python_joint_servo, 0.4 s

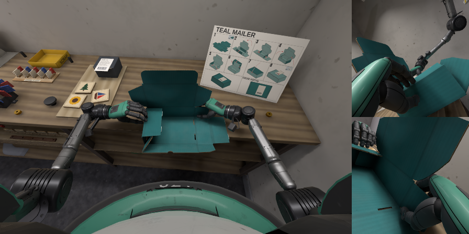R joints 7 18 -7 78 92 -55 -70, 480 -116 879, 16 58 -80, 61 58 55, 20, tips 21 35 121, 21 73 125, 4 68 125, -12 66 122, -27 67 109. L joints 20 19 -5 58 109 -99 -104, 413 138 927, -4 -80 -60, 4 60 -80, 23, tips 15 -28 124, 21 -66 126, 4 -67 126, -13 -66 122, -27 -67 110. Torso joints 390. Base. Head -1 55. Camera 77 -1 1437, 57 -1 -82, -2 -100 0
right.servo_j([0.130, 0.314, -0.129, 1.364, 1.599, -0.958, -1.220])
right.gripper.move(0.020)
right.move_thumb(0.021, 0.035, 0.121)
right.move_index(0.021, 0.073, 0.125)
right.move_middle(0.004, 0.068, 0.125)
right.move_ring(-0.012, 0.066, 0.122)
right.move_little(-0.027, 0.067, 0.109)
left.servo_j([0.341, 0.331, -0.094, 1.011, 1.894, -1.724, -1.812])
left.gripper.move(0.023)
left.move_thumb(0.015, -0.028, 0.124)
left.move_index(0.021, -0.066, 0.126)
left.move_middle(0.004, -0.067, 0.126)
left.move_ring(-0.013, -0.066, 0.122)
left.move_little(-0.027, -0.067, 0.110)
torso.move(0.390)
base.move(0.000, 0.000, 0.000)
head.move(-0.020, 0.955)

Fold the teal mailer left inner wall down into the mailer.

right.servo_j([0.133, 0.357, -0.104, 1.411, 1.609, -0.989, -1.167])
right.gripper.move(0.041)
right.move_thumb(0.019, 0.020, 0.123)
right.move_index(0.021, 0.084, 0.125)
right.move_middle(0.004, 0.080, 0.125)
right.move_ring(-0.012, 0.077, 0.122)
right.move_little(-0.027, 0.081, 0.109)
left.servo_j([0.347, 0.329, -0.103, 0.994, 1.879, -1.715, -1.816])
left.gripper.move(0.008)
left.move_index(0.021, -0.062, 0.125)
left.move_middle(0.004, -0.058, 0.123)
left.move_ring(-0.013, -0.065, 0.122)
left.move_little(-0.027, -0.068, 0.110)
